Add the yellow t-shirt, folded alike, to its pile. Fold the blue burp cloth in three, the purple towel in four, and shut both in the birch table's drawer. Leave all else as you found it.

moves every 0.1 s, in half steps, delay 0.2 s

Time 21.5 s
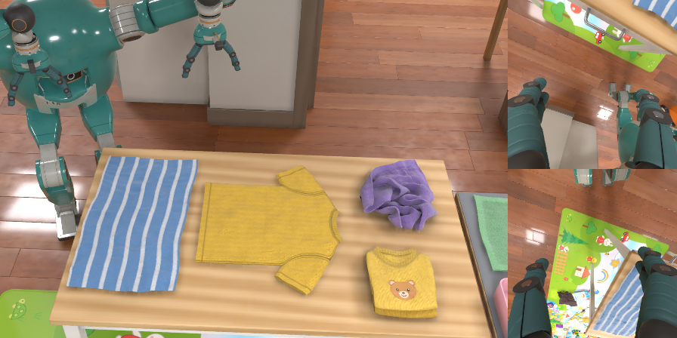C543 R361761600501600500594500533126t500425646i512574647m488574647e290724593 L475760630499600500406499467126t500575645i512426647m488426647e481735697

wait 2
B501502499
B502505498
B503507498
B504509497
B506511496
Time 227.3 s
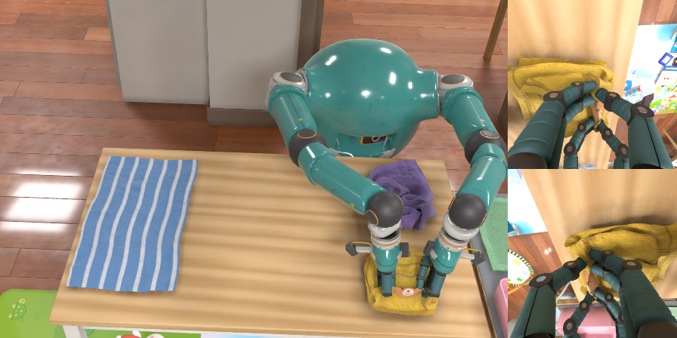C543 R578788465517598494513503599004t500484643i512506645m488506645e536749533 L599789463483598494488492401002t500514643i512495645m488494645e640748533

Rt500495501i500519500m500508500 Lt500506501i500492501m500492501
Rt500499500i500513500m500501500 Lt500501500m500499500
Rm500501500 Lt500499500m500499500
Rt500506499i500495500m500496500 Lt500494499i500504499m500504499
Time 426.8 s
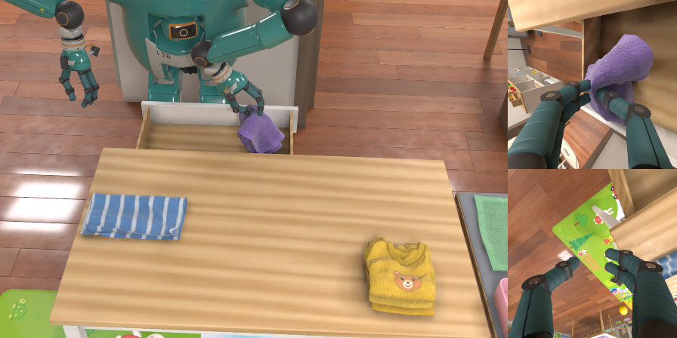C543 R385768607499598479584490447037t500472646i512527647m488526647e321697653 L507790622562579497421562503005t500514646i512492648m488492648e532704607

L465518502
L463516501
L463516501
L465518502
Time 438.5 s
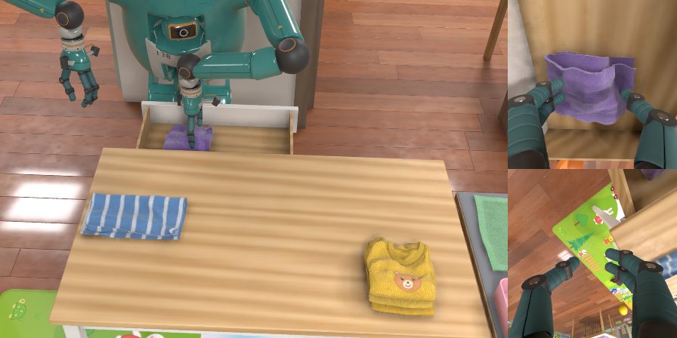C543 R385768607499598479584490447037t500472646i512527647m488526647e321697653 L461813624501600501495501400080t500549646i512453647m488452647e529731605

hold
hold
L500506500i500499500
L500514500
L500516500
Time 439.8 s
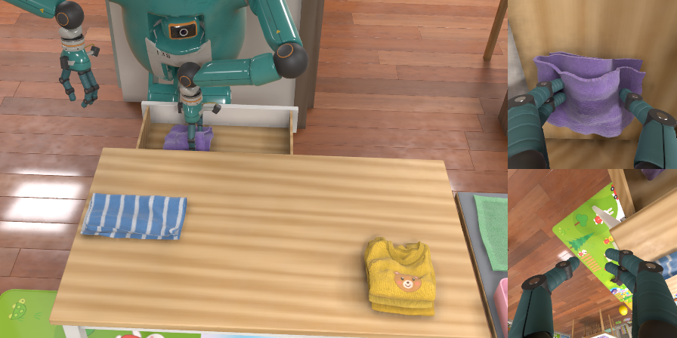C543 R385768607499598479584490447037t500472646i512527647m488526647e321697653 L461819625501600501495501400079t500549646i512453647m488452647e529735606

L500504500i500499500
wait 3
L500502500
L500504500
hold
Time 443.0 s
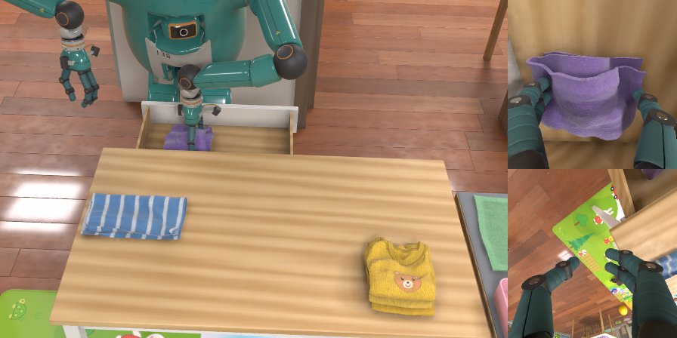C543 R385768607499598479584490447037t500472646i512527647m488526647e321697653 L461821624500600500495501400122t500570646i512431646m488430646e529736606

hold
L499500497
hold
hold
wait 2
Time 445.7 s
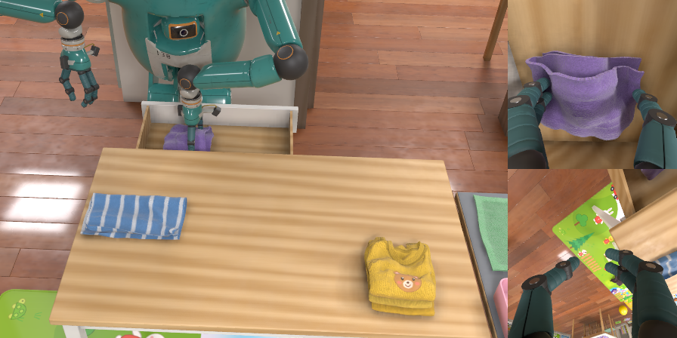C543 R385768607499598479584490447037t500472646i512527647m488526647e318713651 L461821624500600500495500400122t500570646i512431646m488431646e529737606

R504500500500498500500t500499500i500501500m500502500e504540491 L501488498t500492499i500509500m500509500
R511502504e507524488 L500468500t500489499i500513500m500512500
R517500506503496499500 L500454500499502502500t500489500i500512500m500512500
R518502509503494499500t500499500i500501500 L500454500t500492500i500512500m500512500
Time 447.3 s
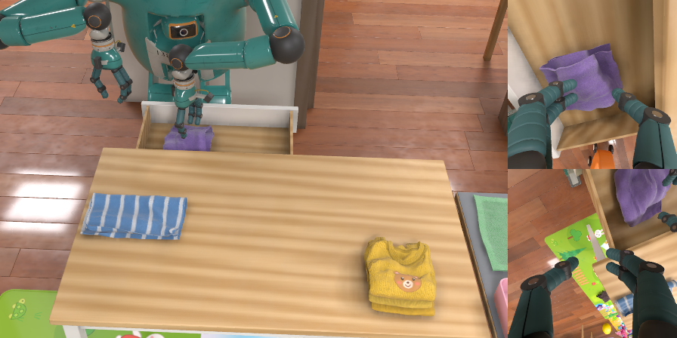C543 R407775620507599487592488462040t500471646i512528647m488528647e329735635 L458803620504600498462499408049t500536646i512470647m488471647e525722603

R503502503e523544502 L496496494499514497500t500497500i500502500m500502500
R500500500500502500500 Lt500499500i500500501m500499500
L500500500500502500500t500498500i500502500m500501500
Lt500499500i500499500m500499500
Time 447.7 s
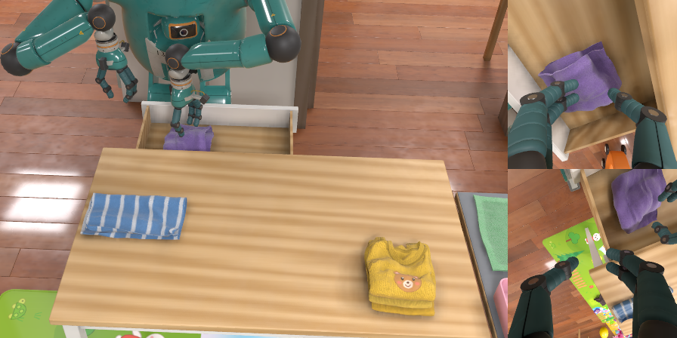C543 R409776622509599489592488463040t500471646i512528647m488528647e339756634 L457802619505600497451500413041t500531645i512472646m488473646e523721603

hold
Li500499500
B495500500
B484501500
B477501500
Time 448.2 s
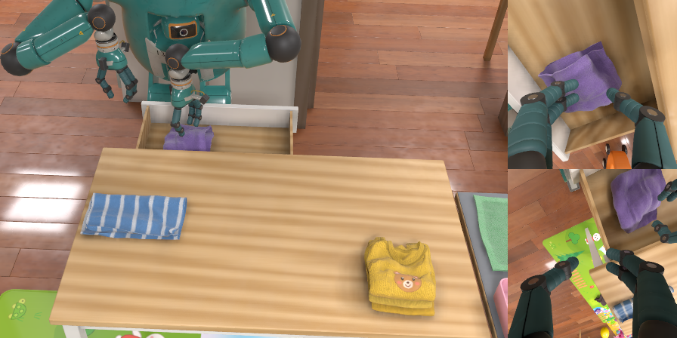C543 R409776622509599489592488463040t500471646i512528647m488528647e339756634 L457802619505600497451500413040t500529645i512472647m488472646e523721603

R501498509 B479500500
L499500502
hold
hold
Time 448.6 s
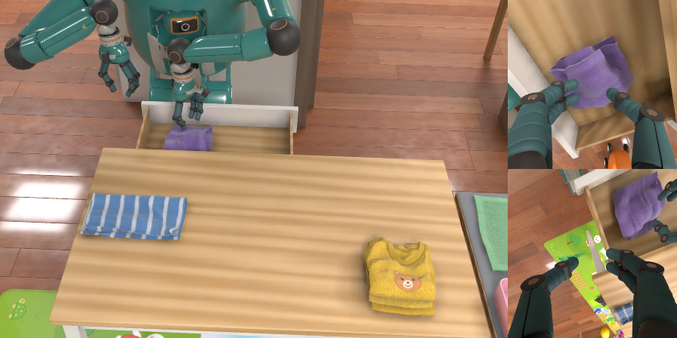C543 R410776631509599488592488463040t500471646i512528647m488528647e340756642 L458802627505600497451500413040t500529645i512472647m488472646e523721611

hold
hold
hold
hold
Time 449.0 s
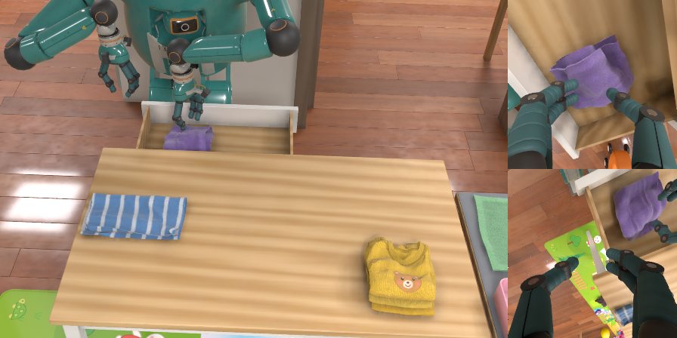C543 R409777630509599489592488463040t500471646i512528647m488528647e340756642 L457803627505600497451500413040t500529645i512472647m488472646e523721611

R524516505501496498500e512500490 L493502489499514497500
R549532512503490499500e521492478 L488502481498528493500
R555536514503488497500e521484474 L485502477499532491500
R551536511501488496500e518480475 L485502477498532493500
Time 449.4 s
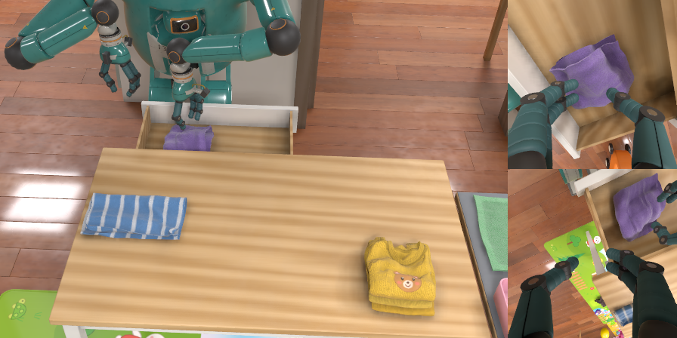C543 R411778630509599489592487464040t500471646i512528647m488528647e341756642 L457803626506600496447500415040t500529645i512472647m488472646e522721611

R549538512501488496500e517482477 L484504479498532493500
R546532513502488494500e522494482 L486502480499530491500
R542534514504490495500e525516490 L486506482501530492500
R536534512504490495500 L486506482500528494500
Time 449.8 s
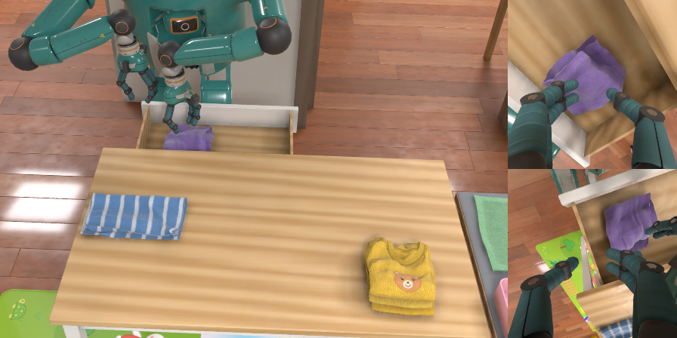C543 R423786633512599491595486472040t500471646i512528647m488528647e345752636 L454803621510599493428503431040t500529645i512472647m488472646e516720610

R534534513502488494500 L486504480500528494500
R532532512500488494500 L487506482501530492500
R530532511500488494500 L487508482501530492500
R528532511502488494500 L487508482503528493500
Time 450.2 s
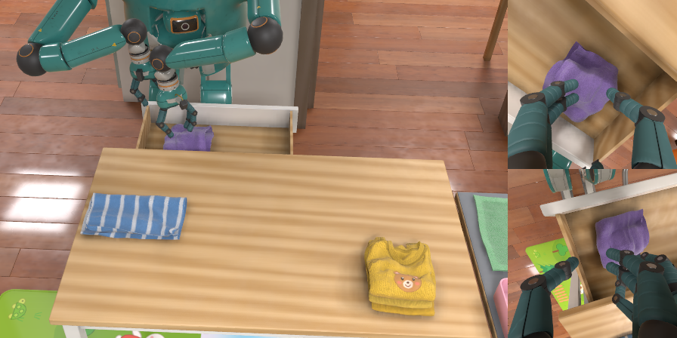C543 R432794636516599495597484480040t500471646i512528647m488528647e351757634 L451804617514599491415508448040t500529645i512472647m488472646e511719610

R526532510502488494500 L489508483503528493500
R526532512500488494500 L489510485503528493500
R521532512500488494500 L489510485503526493500
R518528509500490494500 L488510487502524494500
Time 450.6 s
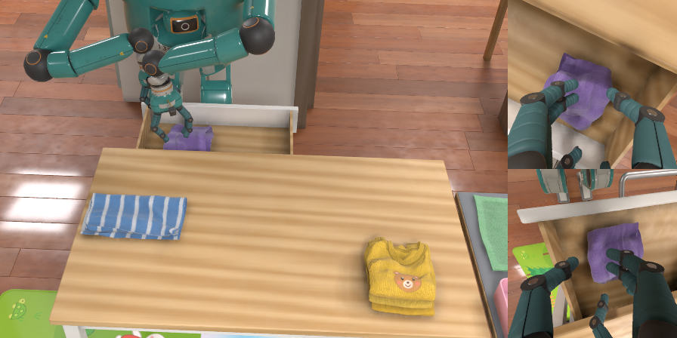C543 R438801638520598498597480489040t500471646i512528647m488528647e354762636 L448806613518598489406514469040t500529645i512472647m488472646e506720610

R509516505 L492506493501516496500
hold
hold
hold
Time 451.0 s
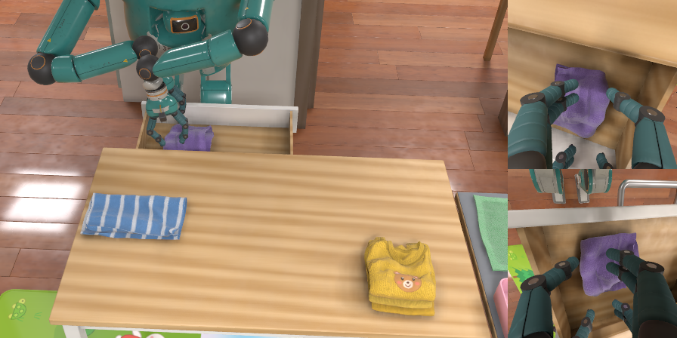C543 R442807640524597499597476496040t500471646i512528647m488528647e355766637 L446808610520597488403519486040t500529645i512472647m488472646e502721610

R503516499499500497500 L500516500498500499500
R507530498500500496500 L500532500497500497500
R509534499500500496500 L498536499498500495500
R508530496500500496500 L498530499498500495500
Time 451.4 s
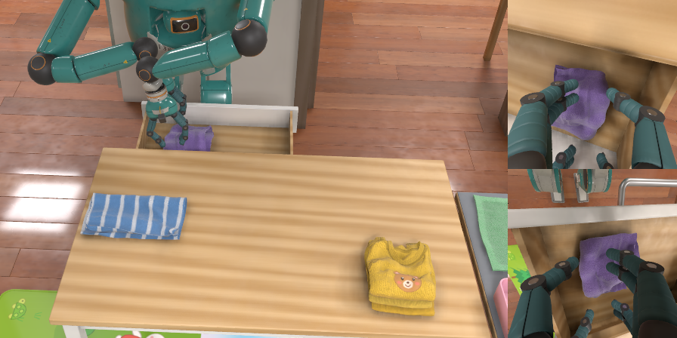C543 R443809640525597499597475496040t500471646i512528647m488528647e355766638 L446811610521597487403519486040t500529645i512472647m488472646e501722610

R504526500500500496500 L500528500
R504524500 L500526500499500497500
R504520500501500498500 L500522500
R503516499 L500518500
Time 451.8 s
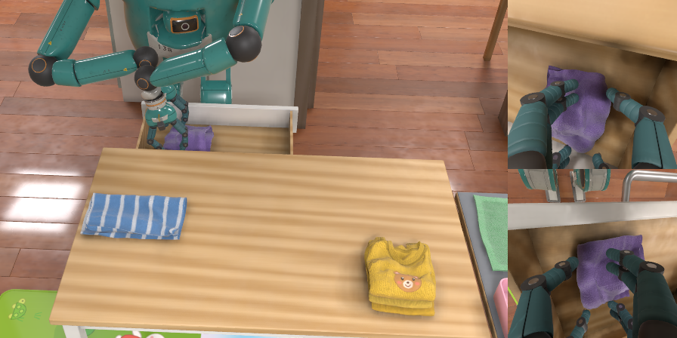C543 R444815640528596499596472496040t500471646i512528647m488528647e354770641 L446817610524596486404522486040t500529645i512472647m488472646e498726611

R500514500 L500514500
R500512500 L500512500
R500510500 L500510500
R500508500 L500508500
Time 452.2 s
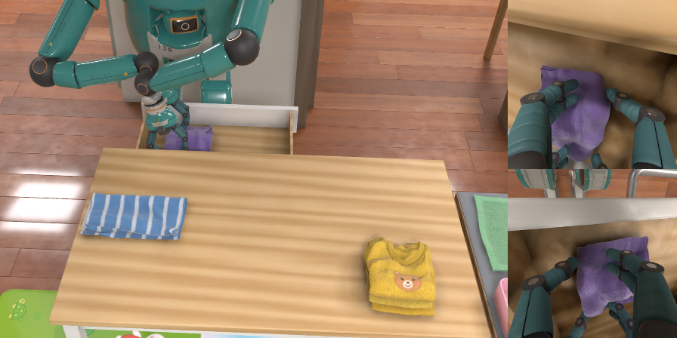C543 R445819640529596499596471496040t500471646i512528647m488528647e354772643 L446821610525596485404523486040t500529645i512472647m488472646e497729611

hold
hold
hold
R500504500 L500504500
R497508501 L500508500
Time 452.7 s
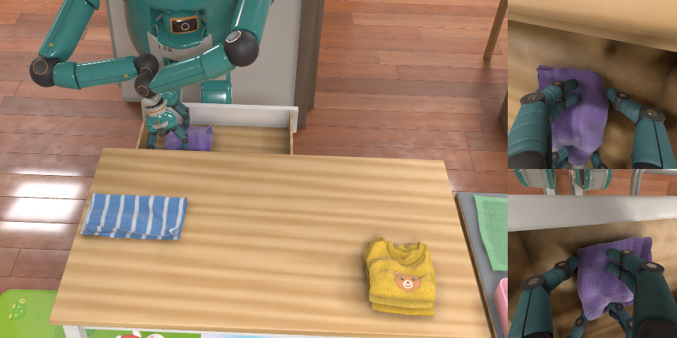C543 R445820640529596499596471496040t500471646i512528647m488528647e354772644 L446822610525596485404523486040t500529645i512472647m488472646e496730611

R497506501 L500508500
hold
hold
hold
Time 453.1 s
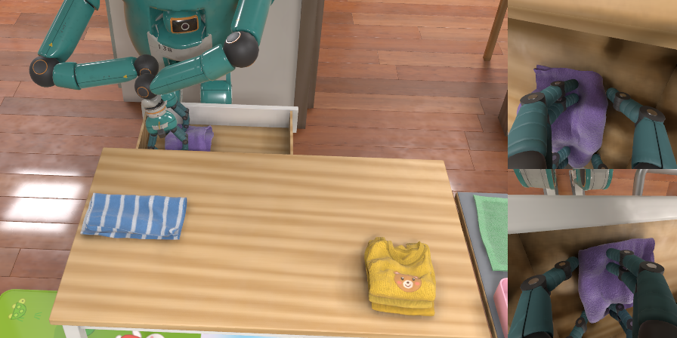C543 R444821640529596499596471496040t500471646i512528647m488528647e353773644 L446823610525596485404523486041t500529645i512472647m488472646e496731611

R501502498 L500504500
Lm500499501
L500504500
Lm500500501
hold
R500500500 L502504501
hold
R500502500 Lm500501500
R500504500
R500504500
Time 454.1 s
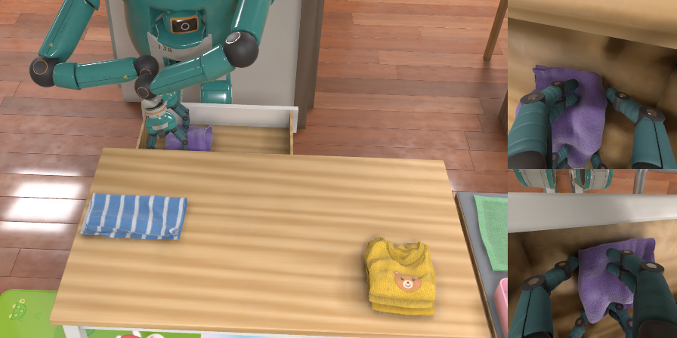C543 R444821640529596499596471496040t500471646i512528647m488528647e353773644 L446824610525596485404523486040t500529645i512472647m488471647e496731611

hold
Lt500501501
Lm500501499
Rm500499500
hold
R500502500
Lt500502500
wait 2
R503502499499500497500t500505500i500495500m500495500 L502504501500498496500t500496500i500505500m500504500
R504502500500500496500 L504504501
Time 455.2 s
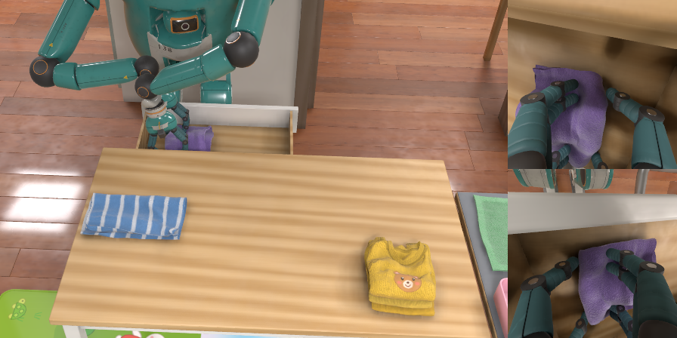C543 R444822640529596499596471496039t500471646i512528647m488528647e353773644 L446824610524596485404522486040t500529645i512472647m488472646e496731611

R504504500500500494500t500505500i500495500m500495500 L506504500500500494500i500505500
R504502500500500494500t500505500i500495500m500495500 L506504500500500494500t500495500i500505500m500504500
R503502499500500496500t500505500i500495500m500495500 L506504500500500494500t500496500i500505500m500504500
R504502500500500494500t500505500i500495500m500495500 L506504500500500494500t500496500i500505500m500504500
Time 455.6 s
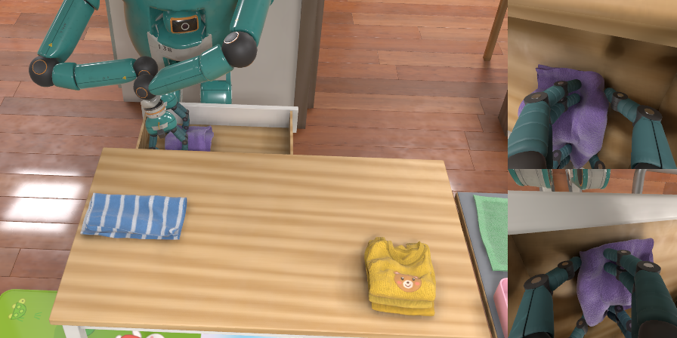C543 R445822640532595499595468496031t500476645i512523647m488524647e352773645 L446824610528595485404525485033t500525645i512477647m488475646e495731611

R504502500500500494500t500505500i500495500m500494500 L506504500498500493500t500496500i500505500m500504500
R504502500500500494500t500505500i500495500m500494500 L506502500499500491500t500496501i500505500m500504501
R506502500499500491500t500505500i500495500m500494500 L506502500500498489500t500496501i500505500
R506504500499500491500t500506500i500494500m500494500 L506504502499498491500t500496500i500505500m500504501
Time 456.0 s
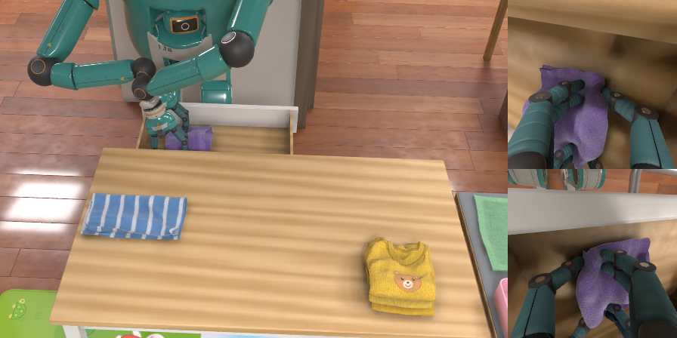C543 R446822640536593499593464496021t500481646i512519647m488520647e351774647 L447824611532594485406530485023t500520645i512482647m488479646e493732612

R504504500500500494500t500506500i500494500m500494500 L506504502499500491500t500495500i500505500m500505500
R504504500500500494500t500506499i500494499m500493499 L506504500499500491500t500495500i500506500m500506500
Rt500501499i500493499m500492499 L504504500499500491500t500495500i500506500m500506500
R502502501500500496500i500492499m500492499 L504504500500500494500t500494500i500507500m500506500
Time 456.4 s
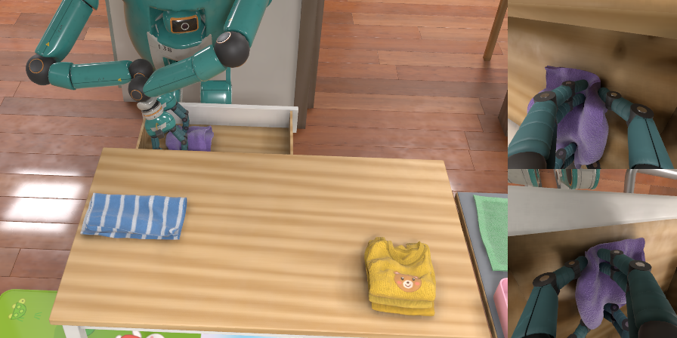C543 R447823639541591498591459496013t500485646i512515648m488516648e349774649 L448824611538591485408536484015t500516646i512486647m488482647e490732613

Rm500497499 L504504500500498496500t500499499i500508498m500507499
R502504501501500498500i500492499 L504504500500498496500i500509498m500508499
R502504501501500498500i500491498 Lt500495498i500506497m500504498
R502504501501500498500t500502500 Lt500490497i500508496m500507497
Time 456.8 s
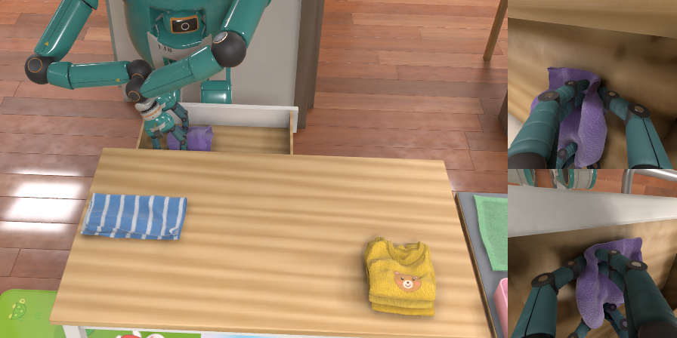C543 R448822640544590498590456497012t500483646i512512648m488514648e348774650 L449824611542589485410540483011t500515646i512489648m488485648e488732613

Rt500505498i500494497m500495498 L502504501t500485495i500511495m500510496
Rt500509497i500491496m500491497 Lt500484494i500513495m500511496
Rt500514494i500488494m500488495
hold
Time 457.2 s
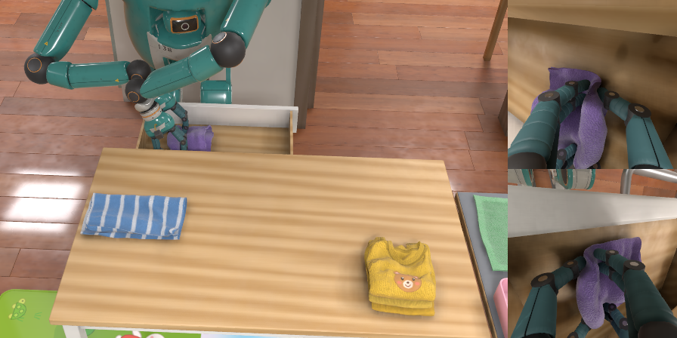C543 R448822640545589498589455497011t500483646i512510648m488514647e348775651 L449824611543589485410541483009t500513646i512489648m488486647e488733613

Rm500489496
R500502500 L502502501500502500500
R502496501501500503500 L503498499504508500500
R506490502500500504500 L506490496509516499500
R509484504500500506500 L508484496510518502500t500488495i500511495m500509496
R511478504501500509500 L508480496509516504500t500492497i500509497m500506498
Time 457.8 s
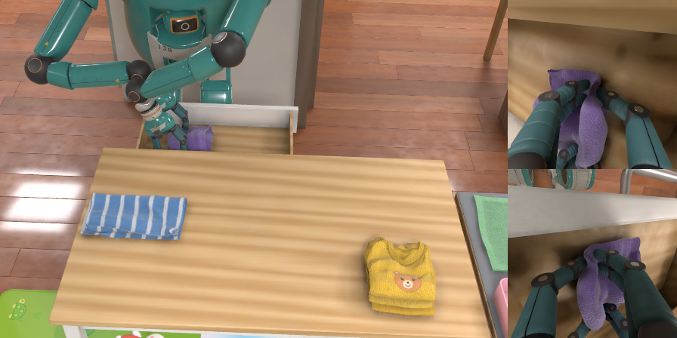C543 R448822640545589498589455496009t500485645i512509647m488512647e348775650 L449824611543589485410541486008t500513646i512489648m488486647e488732613

R511476504501500509500 L507478498507512505500t500493497i500508497m500505498
R509474505501500509500 L507476498504508506500
R509472505500500511500 L507472498505504510500
R511468506500500513500 L507468498504502512500t500492497e533470493
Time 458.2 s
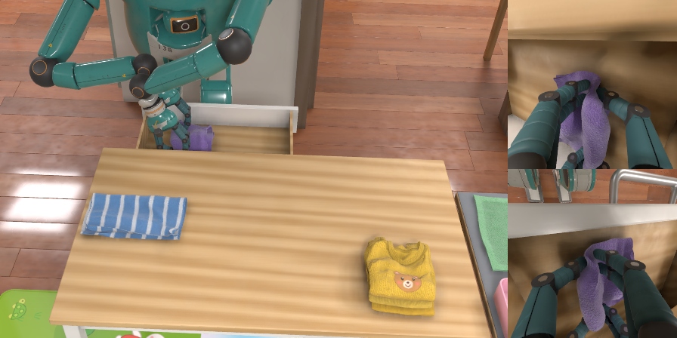C543 R450818640540592498592460496008t500485645i512509647m488511647e353774646 L451819610539591486408540500008t500514646i512489648m488487647e492729612

R511464506501500513500 L507466498504500512500
R509462505501500513500 L507462498506500513500
R508460507501500515500 L507460498505500515500
R506460507501500515500 L504460500503500514500
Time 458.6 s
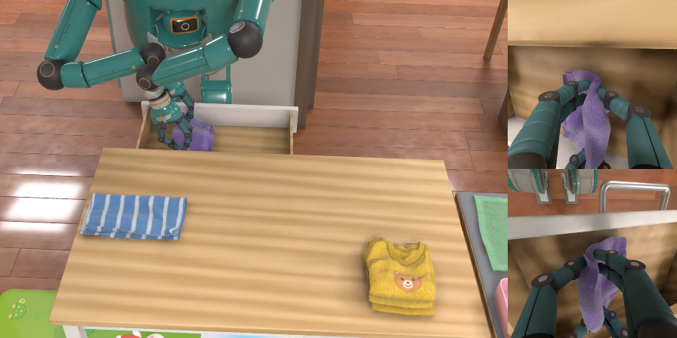C543 R452811642531595499595469496008t500484645i512509647m488511646e361772639 L452813610531594488405532502009t500514646i512490648m488487647e500722610

R503462503501500513500 L500462500502500511500
R500464504500500513500e530462464 L498464499502500511500
R499466504500500511500e524446460 L496464499502500511500
R495464502502500511500e519440460 L494464500502500511500
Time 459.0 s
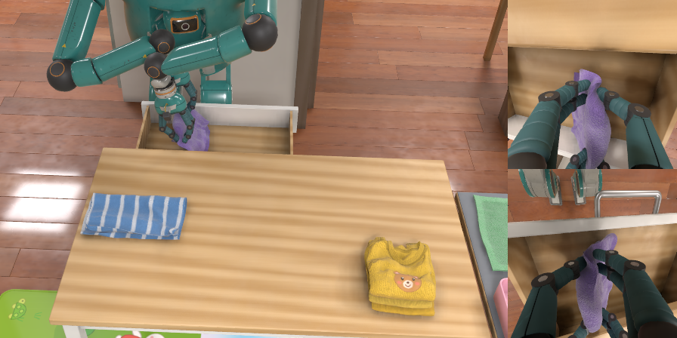C543 R453802643521598499598479496008t500484645i512508647m488511646e370767632 L453804610521597491402522503009t500514646i512490648m488488647e509717610

R490464503502500511500e515438465 L491464501503500510500
R490466503500500511500e513436471 L489464500503500510500
R489466502501500509500e510436474 L487466501503502510500
R487468501501500509500e507450481 L487468501501502509500
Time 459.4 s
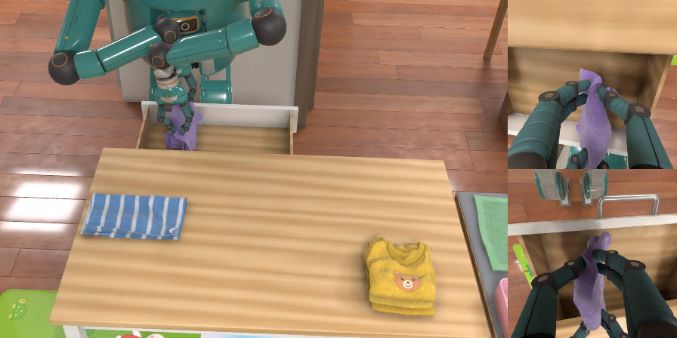C543 R452794644513599500599487496008t500484645i512508647m488510646e375755623 L451796610513599492401513503008t500514646i512490648m488488646e514713610

R491480501502500507500 L491480501
R496490499
hold
R500500500
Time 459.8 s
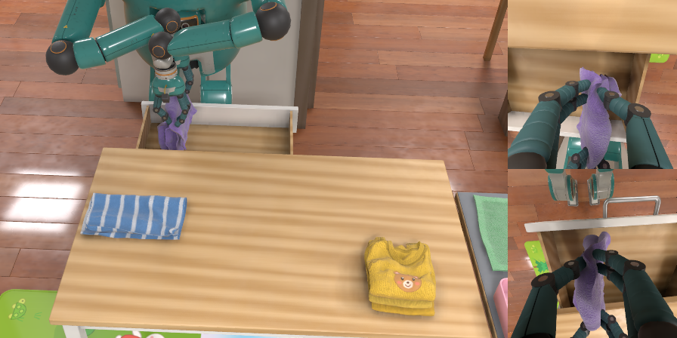C543 R450788644507600500600493495008t500484645i512508647m488510646e376744619 L449789610507599493400507504008t500514646i512490648m488488646e516709611

hold
hold
hold
hold
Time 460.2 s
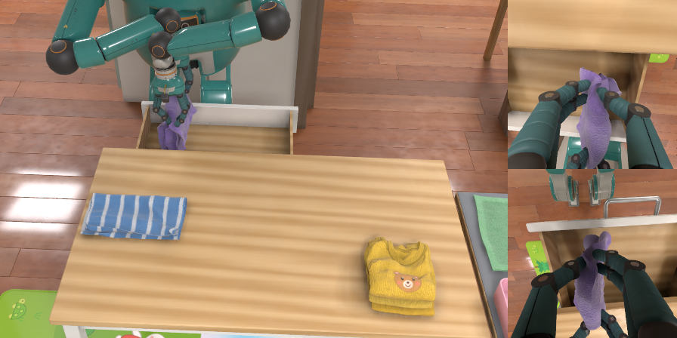C543 R449787644507600500600493495008t500484645i512508647m488510646e376744619 L449789610507599493400508504008t500514646i512490648m488488646e516709611

hold
hold
hold
hold
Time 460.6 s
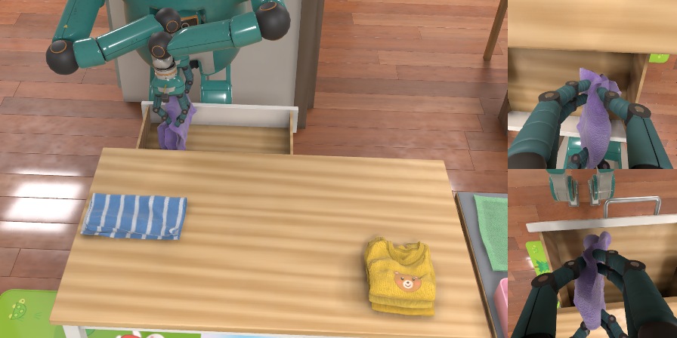C543 R449787644507600500600493495008t500484645i512508647m488510646e376744619 L449789610507599493400508504008t500514646i512490648m488488646e516710611

R485500501499500504500 L483500500500500504500
R467502503499500508500e482478497 L466500500500500511500
R461502502500500511500e477462493 L461502502500500511500
R466502500500500511500e482470496 L465502502501500509500
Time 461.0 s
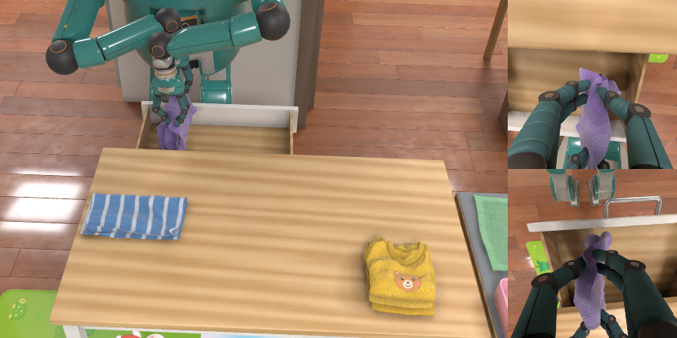C543 R448788644506600500600494495008t500484645i512508647m488510646e376744619 L447789610506600493400506504008t500514646i512490648m488488646e515710611

R470504501501500509500 L468504501500500511500
R474504501501500509500 L472504500500502511500
R478504500501500509500 L478504500501502509500
R483504500501500509500 L483506500499500508500
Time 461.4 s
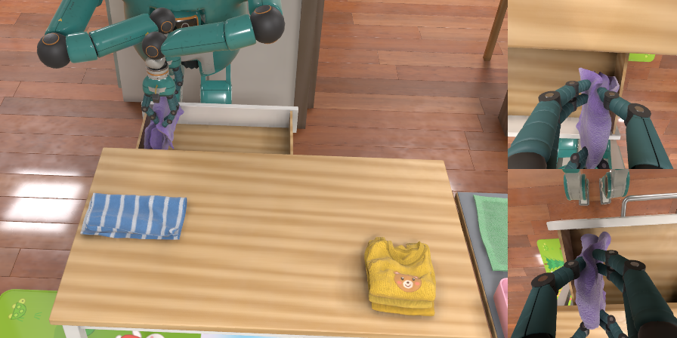C543 R440788645499600500600501495008t500484645i512508647m488510646e371739619 L439790610498600493400498504008t500514646i512490647m488488646e512712610

R487508501501500509500e501492498 L487508501500500506500m500504499
R489512500499500508500e504486495 L489510502500500506500
R491516501500500506500e501486496 L490516498500500506500
R493518502500500506500e504490495 L494520500502500507500
